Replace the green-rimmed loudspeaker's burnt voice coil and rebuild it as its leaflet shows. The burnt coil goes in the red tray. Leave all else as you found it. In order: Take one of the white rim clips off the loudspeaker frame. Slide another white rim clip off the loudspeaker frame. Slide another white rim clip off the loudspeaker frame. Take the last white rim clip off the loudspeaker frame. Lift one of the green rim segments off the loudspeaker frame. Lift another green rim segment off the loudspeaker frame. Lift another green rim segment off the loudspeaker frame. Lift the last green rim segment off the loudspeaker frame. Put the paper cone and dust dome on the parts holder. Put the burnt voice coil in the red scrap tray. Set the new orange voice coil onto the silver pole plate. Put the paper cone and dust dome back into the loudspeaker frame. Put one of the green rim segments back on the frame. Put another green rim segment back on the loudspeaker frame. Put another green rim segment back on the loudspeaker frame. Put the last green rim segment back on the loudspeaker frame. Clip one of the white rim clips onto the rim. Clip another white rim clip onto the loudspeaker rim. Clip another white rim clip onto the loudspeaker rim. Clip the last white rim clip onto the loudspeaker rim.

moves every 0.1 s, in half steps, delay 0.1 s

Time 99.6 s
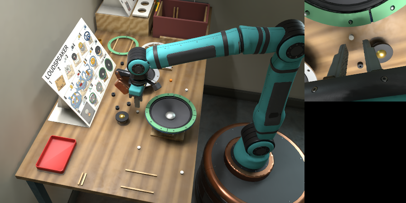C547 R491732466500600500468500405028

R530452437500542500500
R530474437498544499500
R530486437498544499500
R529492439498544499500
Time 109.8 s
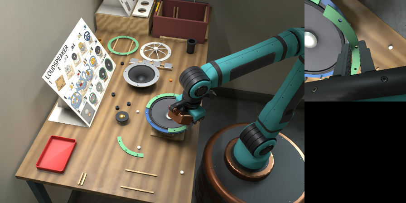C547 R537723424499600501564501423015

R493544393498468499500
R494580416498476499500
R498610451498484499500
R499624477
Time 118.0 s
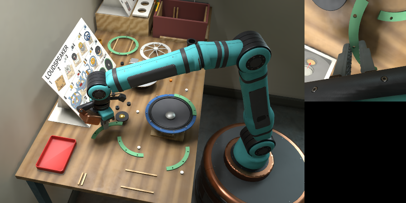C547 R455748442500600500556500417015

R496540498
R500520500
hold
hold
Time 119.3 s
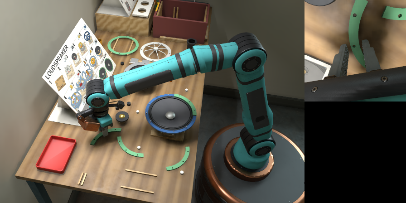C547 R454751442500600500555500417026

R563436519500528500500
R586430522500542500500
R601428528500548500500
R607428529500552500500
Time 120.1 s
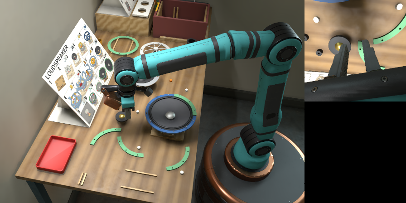C547 R485730450499600500506500400026

R623462534500560500500
R628476534500562500500
R628488534501562498500
R629494535501564498500
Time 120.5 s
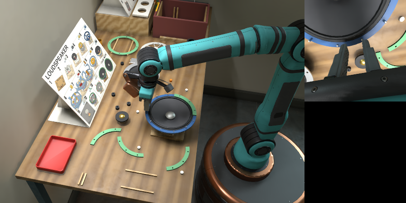C547 R505725456499600500471500404026

R629498535501564498500
R629498535500564500500
R629498535500562500500
R629496535500562500500
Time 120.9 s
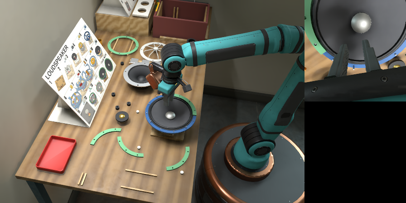C547 R527725462499600500438500422026

R613502531498556499500
R590510523501544498500
R559514514501528498500
hold
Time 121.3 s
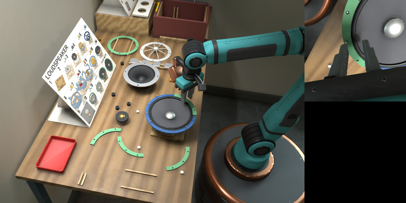C547 R543726466499600500419500442026

R512502502
hold
hold
R502510501
R502520501
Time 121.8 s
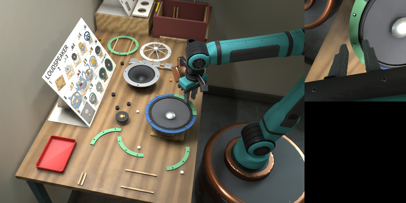C547 R544727466500600500417500444026

R502524501
R502518501
hold
hold
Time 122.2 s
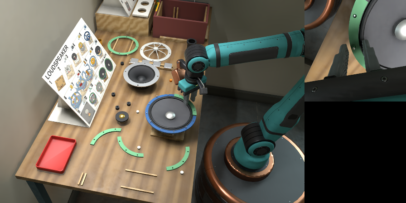C547 R544731467500600500417500444026

R503500499
R503500499500500500474
hold
hold
hold
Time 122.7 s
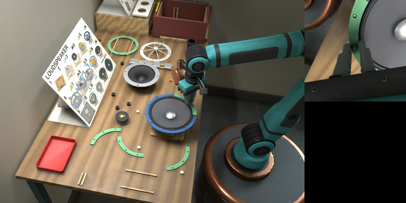C547 R544731467500600500417500444015

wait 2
R503496499
R503490499
R503480499
R502466501
R503456515
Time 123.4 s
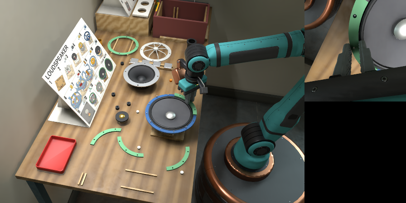C547 R544728467500600500417500444015

R505450541
R509462574
R512490603
R515530609
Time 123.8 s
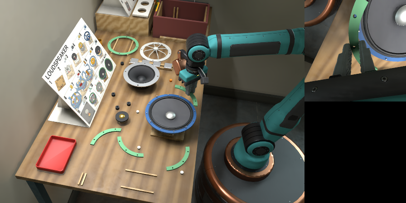C547 R545722476500600499417499443015

R514572599
R512604577
R509624558502502501500
R506624538
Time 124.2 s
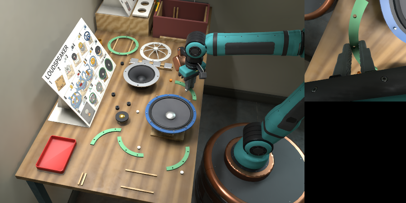C547 R546737491500600499417500444015

R506610522
R503582511
R503550504
R502524501
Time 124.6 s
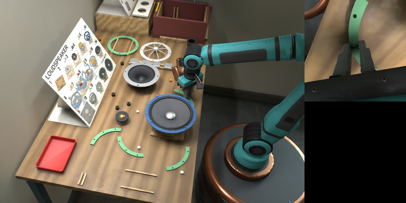C547 R547752494500600500417500444015

hold
hold
hold
R502500501500500500511
hold
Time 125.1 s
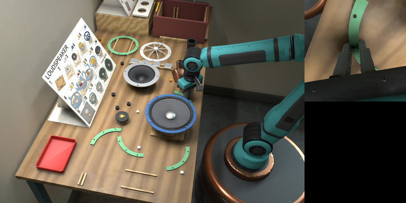C547 R547754494500600500417500444015

hold
hold
R501496498
R501486498
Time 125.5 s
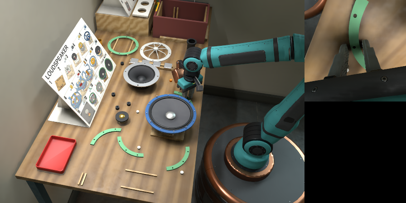C547 R547754494500600500417500444026

R501470498
R500444496500498500500
R496418491500494500500
R489394478500488500500
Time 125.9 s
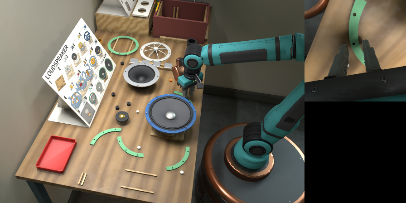C547 R547746493500600500418500443026

R483382465500480500523
R473388446500470500500
R464404432500462500500
R458434422500458500500
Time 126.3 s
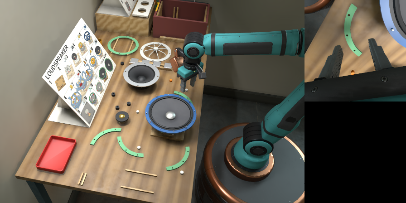C547 R542728486499600500427500432049

R457460417498456499500
R455480416498454499500
R453492415498452499500
R453498415500452500500
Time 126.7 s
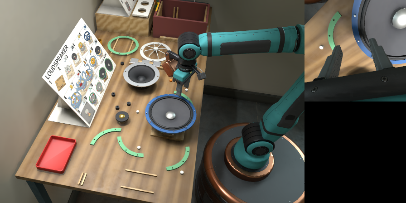C547 R535723472500600500447500415049

R453500415500454500500
R453508415497454501500
R456518419497456501500
R467536436497464501500
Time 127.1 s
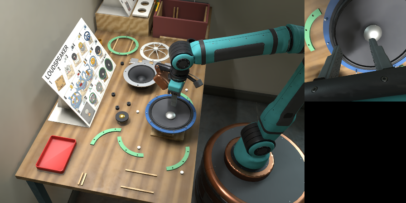C547 R527724458500600500471500404049

R479548459500478500500
R491540479500488500500
R498522492
hold
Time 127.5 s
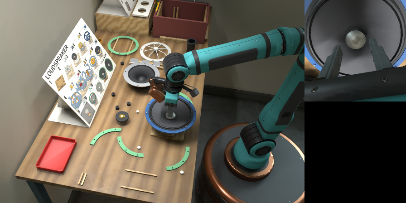C547 R524731453500600501482501402049

hold
hold
R502520501
R504538502
R504540502
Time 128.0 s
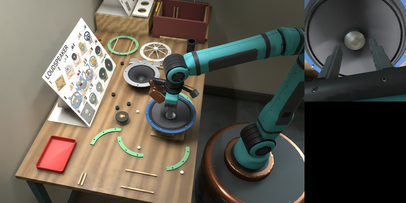C547 R524732453500600500482500402049

R502528501
hold
hold
hold
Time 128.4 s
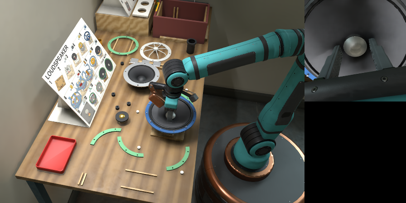C547 R524737453500600500482500402049

R502500501500500500484
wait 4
R502500501500500500492
R502498501
R502492501
R502482501
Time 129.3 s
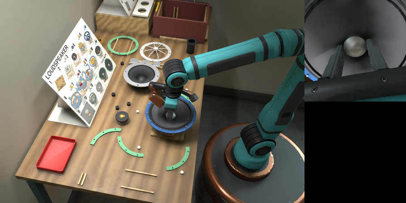C547 R524737453500600500482500402040

R503468499
R497446496
R489420491
R466412479
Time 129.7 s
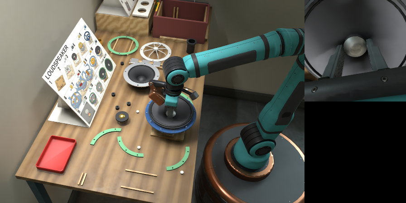C547 R524731453500600500482500402040

R438422459
R411448442
R393472429
R386492425
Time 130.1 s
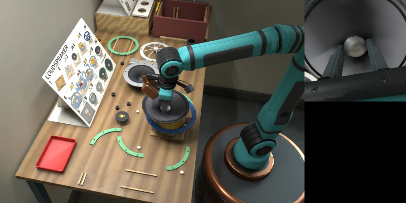C547 R513719446500600501482501402040

R384504424
R384516424
R386526425
R388540429
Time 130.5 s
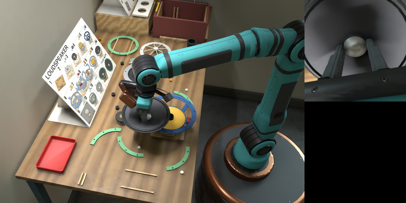C547 R493720433501600501482501402040

R394554432
R399566435
R404574438
R409582441
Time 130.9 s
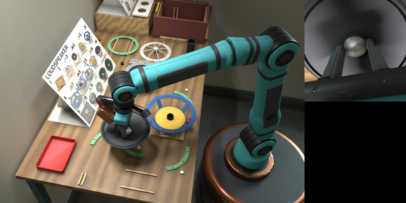C547 R475730421501600501482501402040

R412586444
R427588455
R449584467
R473568483
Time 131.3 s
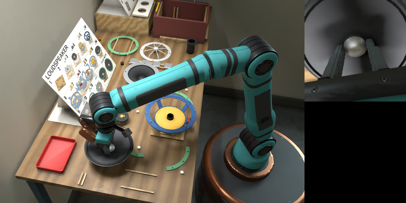C547 R461745412501600501482501402040

R490544492
R498522499
hold
hold
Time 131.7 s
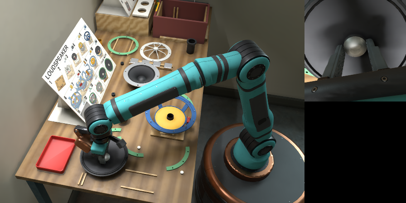C547 R459752410500600500482500402040

R502500501499500502510
R502500501500500500509
hold
hold
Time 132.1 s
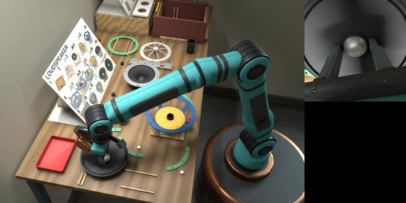C547 R458752410500600500482500402049

R504498502
R504488502
R503472504
R508442507
R518414512
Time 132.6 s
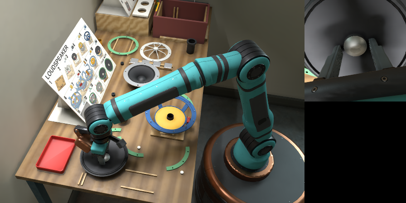C547 R459750410500600500482500402049

R543398526
R566396541
R590410557
R605424567500500500495
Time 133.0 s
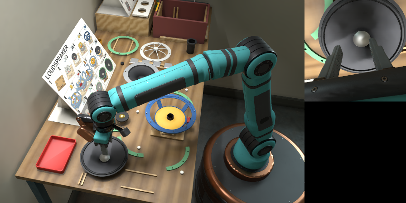C547 R466735415500600500482500402049

R612434571
R615440573
R617448574
R619458575
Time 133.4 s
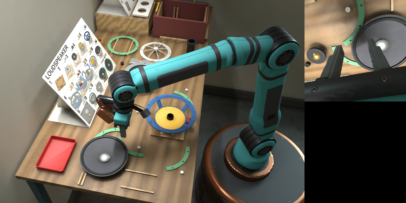C547 R484724427500600500482500402044

R621470578
R623482579
R626492579
R622502577
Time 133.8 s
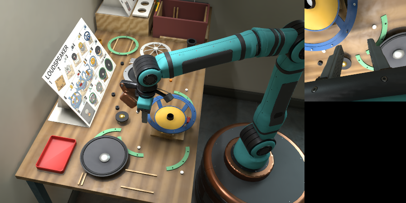C547 R504719440500600500482500402044

R612530571
R595558559
R563576539
R534574521
